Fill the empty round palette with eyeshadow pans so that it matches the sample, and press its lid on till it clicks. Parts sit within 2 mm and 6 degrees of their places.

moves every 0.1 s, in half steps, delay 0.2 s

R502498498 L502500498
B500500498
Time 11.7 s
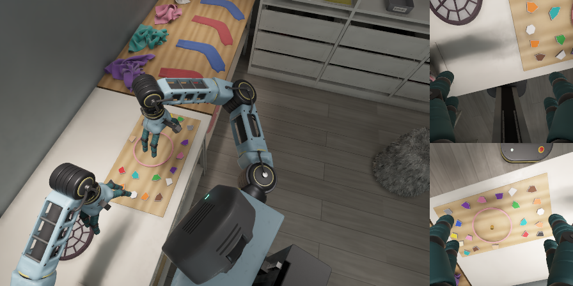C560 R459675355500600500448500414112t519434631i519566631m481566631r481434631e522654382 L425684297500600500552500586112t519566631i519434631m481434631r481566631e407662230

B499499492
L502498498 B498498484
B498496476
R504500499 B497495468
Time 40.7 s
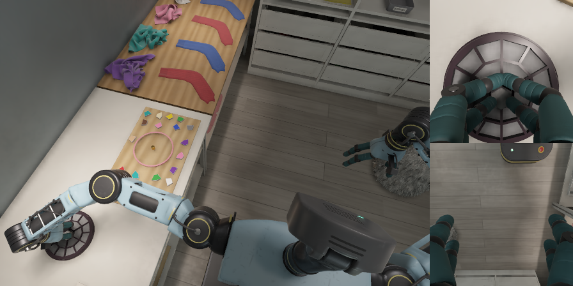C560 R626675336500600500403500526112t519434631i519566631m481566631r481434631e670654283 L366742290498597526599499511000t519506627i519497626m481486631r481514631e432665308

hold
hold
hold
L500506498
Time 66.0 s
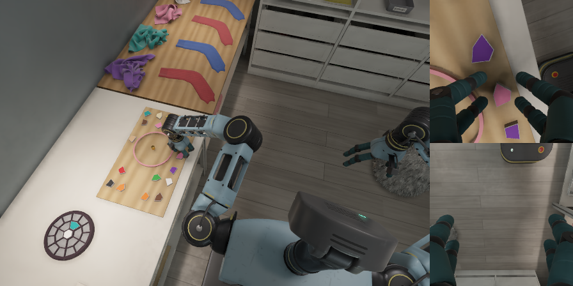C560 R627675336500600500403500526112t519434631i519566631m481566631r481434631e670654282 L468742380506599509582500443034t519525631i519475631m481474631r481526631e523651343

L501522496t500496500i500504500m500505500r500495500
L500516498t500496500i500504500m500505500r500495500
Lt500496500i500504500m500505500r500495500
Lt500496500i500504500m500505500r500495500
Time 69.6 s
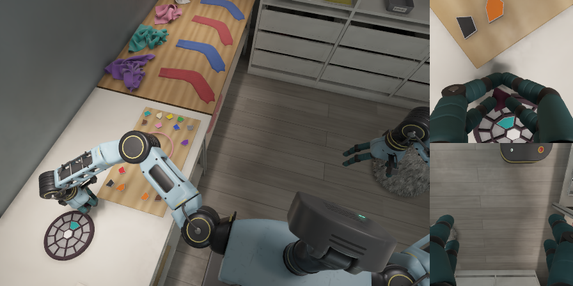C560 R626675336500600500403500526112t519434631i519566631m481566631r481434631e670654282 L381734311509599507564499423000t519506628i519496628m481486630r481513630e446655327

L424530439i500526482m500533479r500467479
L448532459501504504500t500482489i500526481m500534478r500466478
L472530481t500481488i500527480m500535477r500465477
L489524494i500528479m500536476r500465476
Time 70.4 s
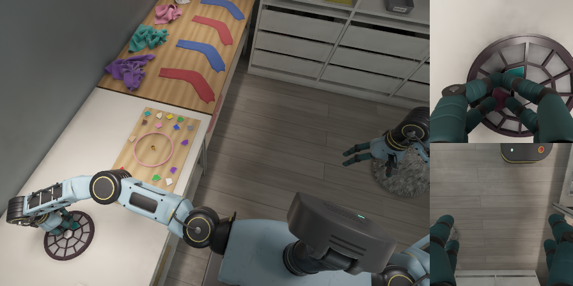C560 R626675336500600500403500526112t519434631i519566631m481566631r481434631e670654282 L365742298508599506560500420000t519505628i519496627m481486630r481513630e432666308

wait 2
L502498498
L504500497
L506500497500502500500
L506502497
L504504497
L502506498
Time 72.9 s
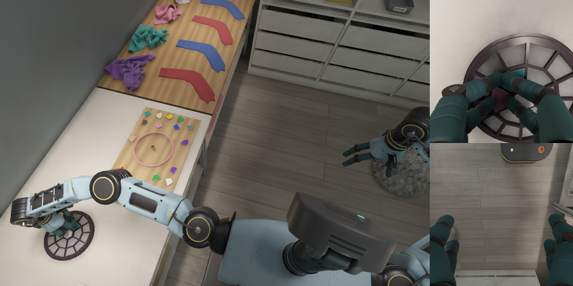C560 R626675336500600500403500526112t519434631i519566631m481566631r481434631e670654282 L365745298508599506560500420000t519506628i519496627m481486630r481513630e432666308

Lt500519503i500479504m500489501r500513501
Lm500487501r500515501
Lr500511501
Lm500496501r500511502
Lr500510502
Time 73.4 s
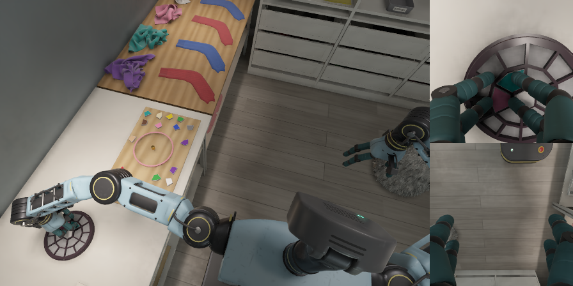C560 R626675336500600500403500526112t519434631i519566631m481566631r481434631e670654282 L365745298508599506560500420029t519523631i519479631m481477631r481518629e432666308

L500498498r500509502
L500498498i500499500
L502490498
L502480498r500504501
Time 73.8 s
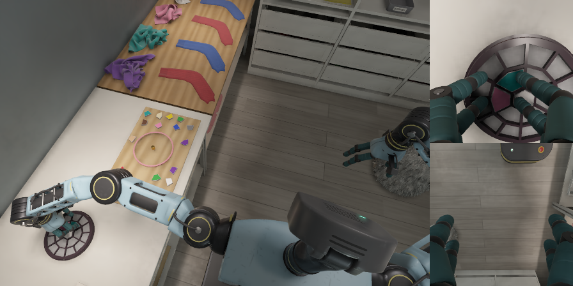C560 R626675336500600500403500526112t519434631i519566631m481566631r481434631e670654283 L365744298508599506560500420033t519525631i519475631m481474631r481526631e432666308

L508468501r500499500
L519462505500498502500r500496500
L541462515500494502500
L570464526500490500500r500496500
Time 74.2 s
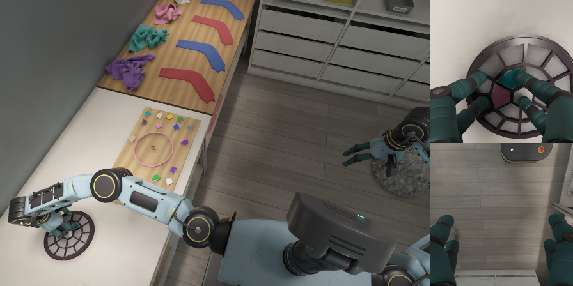C560 R626675336500600500403500526112t519434631i519566631m481566631r481434631e670654282 L366741298508599506560500420034t519525631i519475631m481475631r481530632e434664311

L596470535500486498500e567446587
L618478543500484498500e584442590
L631486549500482498500
L637492550499480496500
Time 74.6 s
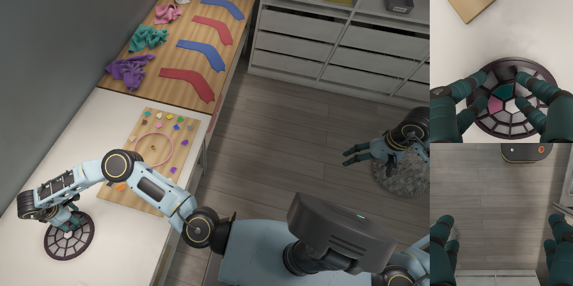C560 R626675336500600500403500526112t519434631i519566631m481566631r481434631e670654283 L378735303506600507565501424034t519525631i519475631m481475631r481526632e445655327

L637496550499480496500
L637500550499480496500
L637500550499480496500
L638500552501480496500e620464535
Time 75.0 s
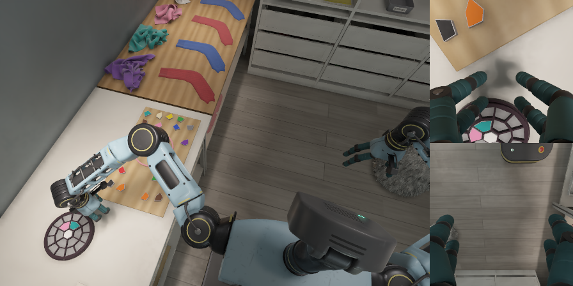C560 R626675336500600500403500526112t519434631i519566631m481566631r481434631e670654283 L402734312505600508574501433034t519525631i519475631m481475631r481525632e465647340

L637502550501482496500e624466524
L637504550499482496500e628470513
L631510547499482496500
L620516543499482496500
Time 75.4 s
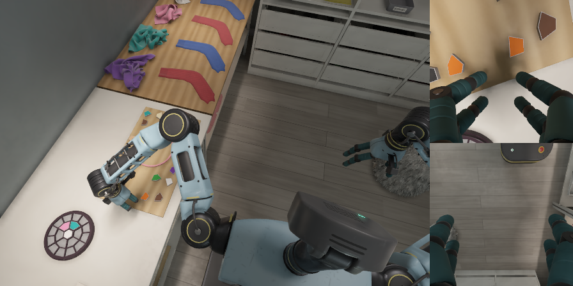C560 R626675336500600500403500526112t519434631i519566631m481566631r481434631e670654283 L426734322505599509581502442034t519525631i519475631m481475631r481525632e487641345

L596524533500486498500
L567528524500490498500
L539530513
L517528505
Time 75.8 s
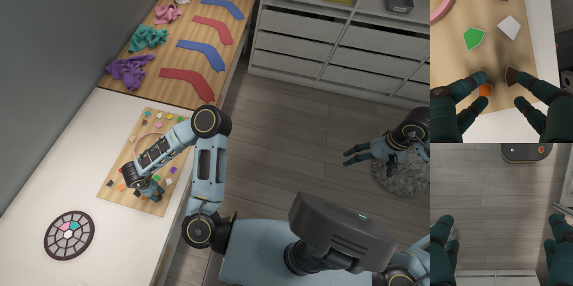C560 R627675336500600500403500526112t519434631i519566631m481566631r481434631e670654283 L446737329504600509587501451034t519525631i519475631m481475631r481525632e505640344

L506520501
L502510500502500498500
hold
hold
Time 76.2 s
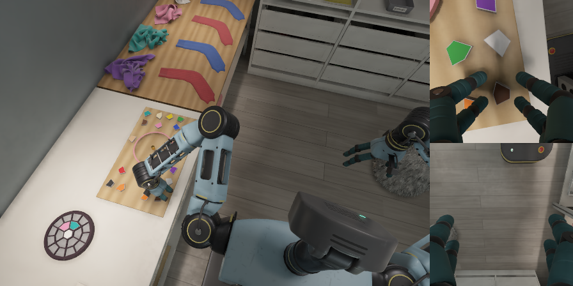C560 R627675336500600500403500526112t519434631i519566631m481566631r481434631e670654282 L450742331504600509588500452034t519525631i519475631m481475631r481525632e505641345

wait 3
L498500498
hold
L498500498
hold
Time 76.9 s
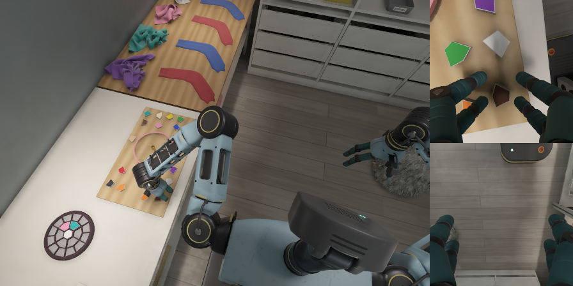C560 R627675336500600500403500526112t519434631i519566631m481566631r481434631e670654282 L450742331505599509588500452034t519525631i519475631m481475631r481525632e505641345

hold
L499510496500498500500t500495500i500505500m500506500r500494500
L499520496500496500500
L499524496t500495500i500505500m500506500r500494500
L499518496t500495500i500505500m500506500r500494500
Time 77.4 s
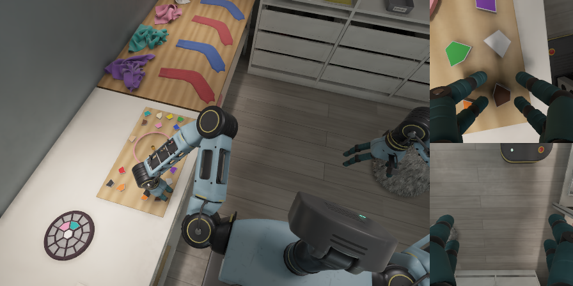C560 R627675336500600500403500526112t519434631i519566631m481566631r481434631e670654282 L450743331505599509588500452030t519523631i519477631m481477631r481523632e504642345

L500510498t500495500i500505500m500506500r500494500
Lt500495500i500505500m500503500r500499500
Lt500495500i500505500m500501499r500499499
Lt500495500i500505500
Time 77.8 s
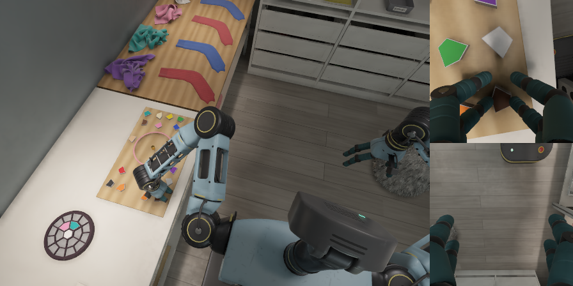C560 R627675336500600500403500526112t519434631i519566631m481566631r481434631e670654282 L450746330505599509588500453018t519516631i519482631m481482632r481518632e503644346

Lt500496500i500505500m500501499
Lt500497499i500506498m500508498r500492498
Lt500497498i500507497m500511497r500490497
Li500505497m500510497r500490497
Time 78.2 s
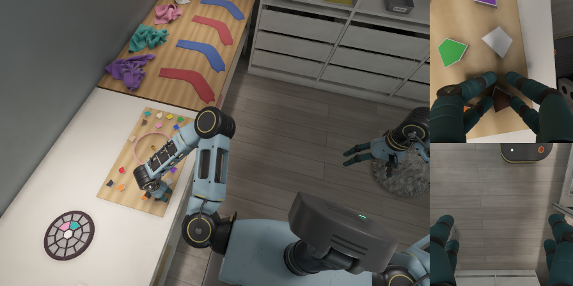C560 R627675336500600500403500526112t519434631i519566631m481566631r481434631e670654282 L450746330505599509588500453007t519511631i519488631m481482631r481518631e503644346

hold
L498502498t500498500i500504499m500508498r500492498
L498498498t500497499i500504498m500509497r500491497
L498492498t500496499i500505498m500511497r500489497
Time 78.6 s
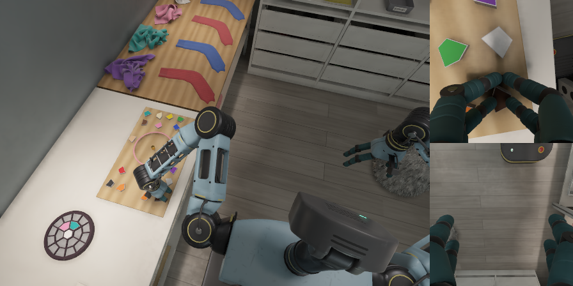C560 R627675336500600500403500526112t519434631i519566631m481566631r481434631e670654282 L450746330505599509588500453000t519508629i519494628m481487630r481514630e503644346

L500482498t500496498i500506497m500512495r500488495
L498470498t500496498i500507497m500513495r500487495
L488460492500498500500t500495498i500508496m500514494r500485494
L471456485500494500500t500495498i500509496m500516493r500484493
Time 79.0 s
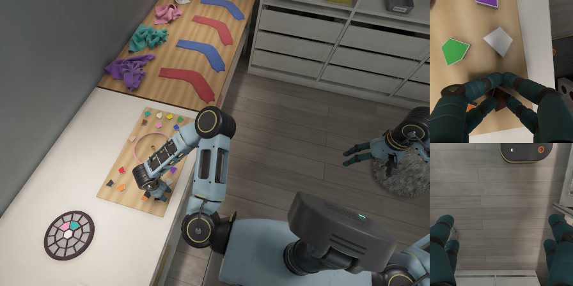C560 R627675336500600500403500526112t519434631i519566631m481566631r481434631e670654282 L449743330505599509589500454000t519507629i519495628m481487630r481513630e504642345

L440458474500488500500t500494497i500510495m500517492r500483492e457486498
L412464463500484500500t500493497i500511495m500518492r500482492
L383472450500478500500t500492496i500512494m500519491r500481491
L365482441500474500500i500513493m500521490r500479490
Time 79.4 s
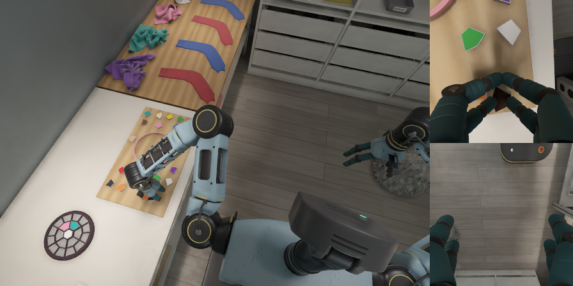C560 R627676336500600500403500526112t519434631i519566631m481566631r481434631e670654282 L440735327504599510591500459000t519507629i519495628m481487630r481513631e498640345

L354490437500472502500t500491495i500514492m500522489r500478489
L352496436500472502500t500490495i500515491m500523488r500477488
L354498435498472502500i500516491m500524488r500476488
L354500435498472502500t500489495i500517490m500525487r500475487
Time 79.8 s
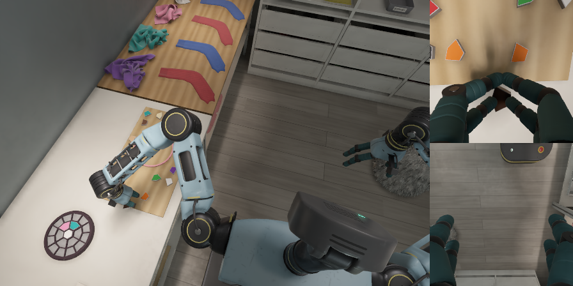C560 R626675336500600500403500526112t519434631i519566631m481566631r481434631e670654282 L415733317504599511597499474000t519506628i519496628m481487630r481513631e474645343

L354500435501472504500t500488494i500518489m500526486r500474486
L354500435501472504500t500488493i500519488m500527485r500473485
L354502435501472504500t500487493i500520487m500528484r500472484
L356508437501472504500t500486492i500521486m500529483r500471483
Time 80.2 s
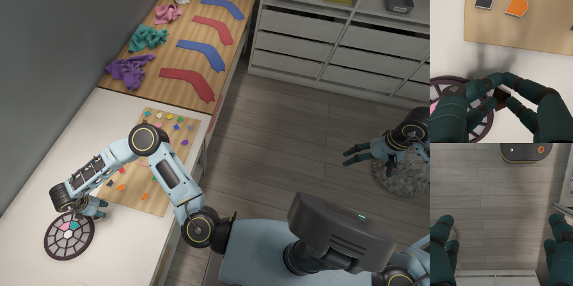C560 R626675336500600500403500526112t519434631i519566631m481566631r481434631e670654282 L389733305502599510600499491000t519506628i519496628m481487630r481513631e452653333

L368516443501474504500i500522486m500530482r500470482
L383524450501478504500t500485491i500523485m500531481r500469481
L414530463503484506500t500484491i500523484m500532480r500468480
L442534474503488506500t500484490i500524483m500533479r500467479
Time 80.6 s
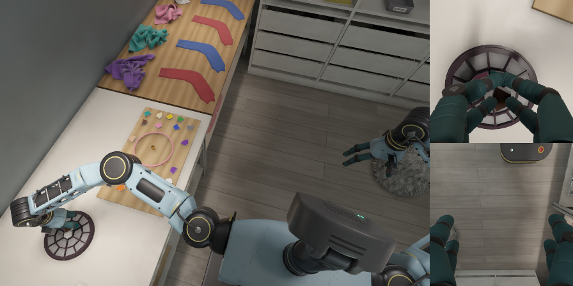C560 R626675336500600500403500526112t519434631i519566631m481566631r481434631e670654282 L365736295501600509600498507000t519506628i519496628m481487630r481513631e435663313

L469530487t500483490i500525482m500534478r500466478
L487524496t500483489i500526481m500535477r500465477
L496514501t500482489i500527480m500536476r500464476
L500506500
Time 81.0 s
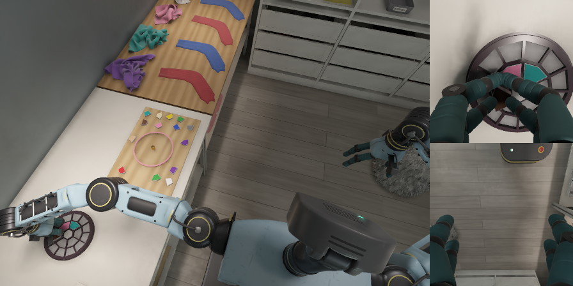C560 R626675336500600500403500526112t519434631i519566631m481566631r481434631e670654282 L357741291499599510599499512000t519506628i519496628m481487630r481513631e430668302

Lm500536475r500463475
hold
hold
hold
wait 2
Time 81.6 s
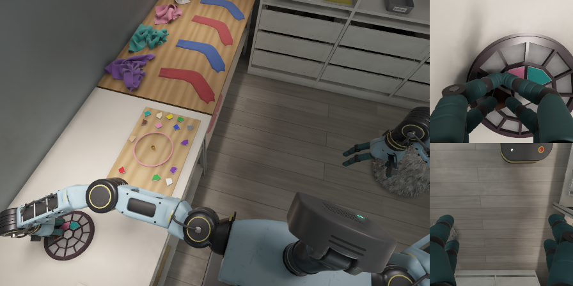C560 R626675336500600500403500526112t519434631i519566631m481566631r481434631e670654283 L357742292498599510599500512000t519506628i519496628m481487630r481513631e430668302

L504498497
hold
hold
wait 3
L500498500
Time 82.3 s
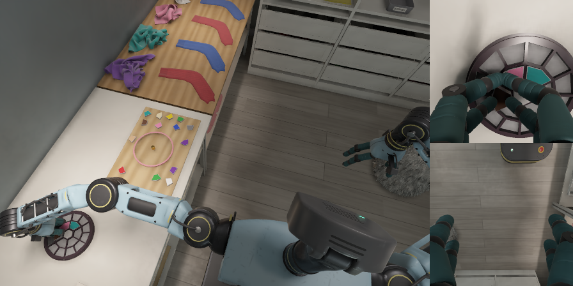C560 R626675336500600500403500526112t519434631i519566631m481566631r481434631e670654283 L357742292498599511599500512000t519506628i519496628m481487630r481513631e430668303

L500500500498502500500
L500502500
L502504498
L502506498
L502508498
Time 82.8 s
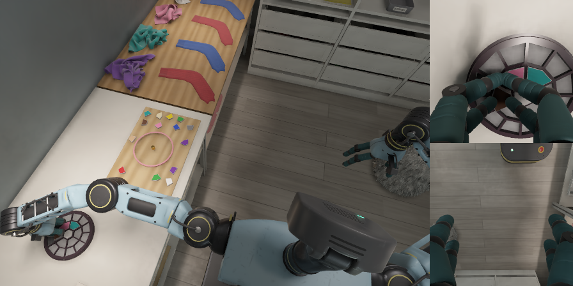C560 R626675336500600500403500526112t519434631i519566631m481566631r481434631e670654283 L357743292499600510599500511000t519506628i519496628m481487630r481513631e430669302

L500508498
L502508498
hold
hold
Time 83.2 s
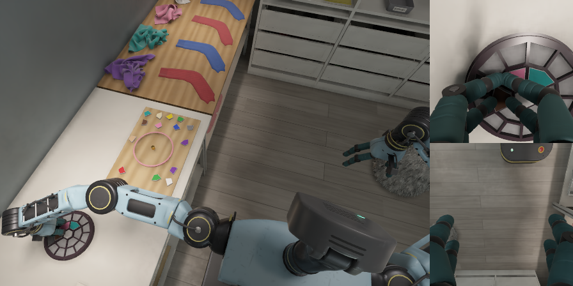C560 R626675336500600500403500526112t519434631i519566631m481566631r481434631e670654283 L357745292498600510599500512000t519506628i519496628m481487630r481513631e430669302

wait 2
Lt500483490i500526481m500534477r500465477
Lt500495496i500512492m500521488r500479488
Lt500511502i500490501m500500498r500500498
Lt500519503i500479504m500488501r500512501
Li500479504m500486501r500514501
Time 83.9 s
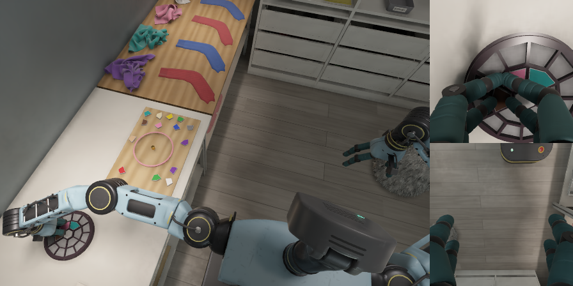C560 R626675336500600500403500526112t519434631i519566631m481566631r481434631e670654283 L357745292498600510599500511000t519507628i519496627m481487630r481513630e430669302

hold
L502498498m500495500r500510501
Lm500499500r500511501
Lr500512502
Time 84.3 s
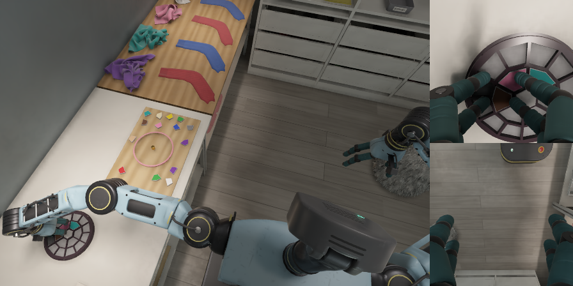C560 R626675336500600500403500526112t519434631i519566631m481566631r481434631e670654283 L357745292498600509599501511032t519525631i519476631m481475631r481519630e430669302

L502496500r500512502
L502492498r500509502
L502482498
L504470501r500499500
